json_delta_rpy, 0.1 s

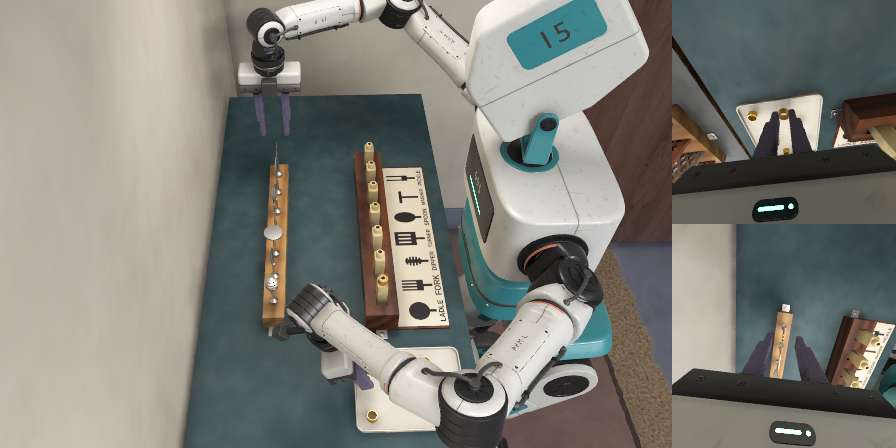R 541 -302 179, 0 0 -100, -100 0 0, 42. L 364 255 41, -37 -1 -93, 1 -100 1, 18. Base. Camera 438 804 1106, -2 -66 -75, -100 3 0

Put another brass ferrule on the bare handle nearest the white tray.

{"left": {"position": {"x": -1.6, "y": -17.8, "z": 16.5}, "rotation": {"roll": 0.2, "pitch": 0.2, "yaw": 1.2}, "grip": 0.09}}
